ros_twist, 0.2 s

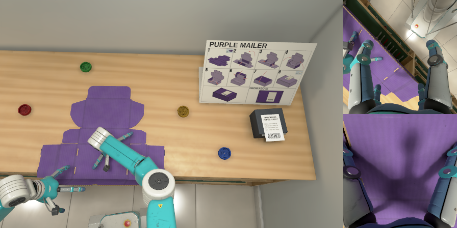R 508 -115 808, 0 0 -100, 80 60 0, 126, tips 0 -105 99, 105 0 99, 0 105 99, -105 0 99. L 367 46 932, 3 -28 -96, -98 16 -8, 126, tips 0 74 122, 74 0 122, 0 -77 121, -74 0 123. Base. Camera 275 -328 1845, 33 -5 -94, -14 -99 1

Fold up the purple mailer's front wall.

right_twist: {linear: {x: -0.120, y: 0.002, z: -0.002}, angular: {x: 0.00, y: 0.01, z: 0.14}}
right_gripper: {position: 0.126}
right_thumb: {thumb_x: 0.000, thumb_y: 0.000, thumb_z: 0.000}
right_index: {index_x: 0.000, index_y: 0.000, index_z: 0.000}
right_middle: {middle_x: 0.000, middle_y: 0.000, middle_z: 0.000}
right_ring: {ring_x: 0.000, ring_y: 0.000, ring_z: 0.000}
left_twist: {linear: {x: -0.022, y: -0.001, z: -0.002}, angular: {x: -0.01, y: 0.01, z: 0.01}}
left_gripper: {position: 0.126}
left_thumb: {thumb_x: 0.000, thumb_y: 0.000, thumb_z: 0.000}
left_index: {index_x: 0.000, index_y: 0.000, index_z: 0.000}
left_middle: {middle_x: 0.000, middle_y: 0.000, middle_z: 0.000}
left_ring: {ring_x: 0.000, ring_y: 0.000, ring_z: 0.000}
cmd_vel: {linear: {x: 0.000, y: 0.000}, angular: {z: 0.00}}
